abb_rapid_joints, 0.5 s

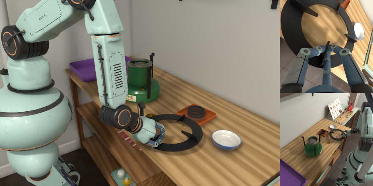R joints 67 55 116 101 49 -90, 322 -365 62, 72 7 -69, 22 -97 13, 0, tips 0 -11 146, 9 3 147, 0 3 144. Torso joints 314. Base. Camera -111 -911 593, 48 75 -44, 84 -55 -1
MoveAbsJ [66.7,55.0,116.4,100.7,48.7,-89.9], vmax, fine, tool0;
g_MoveTo 0.0;
Set_thumb [0.0,-10.9,145.6];
Set_index [9.0,3.0,147.0];
Set_middle [0.3,3.1,143.6];
Set_torso [313.7];
Set_base [0.0,0.0,0.0];

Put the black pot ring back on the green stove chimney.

MoveAbsJ [67.7,38.2,122.2,89.6,48.6,-75.3], vmax, fine, tool0;
g_MoveTo 35.4;
Set_thumb [0.0,16.1,127.2];
Set_index [-26.4,-15.0,114.3];
Set_middle [26.4,-15.3,116.4];
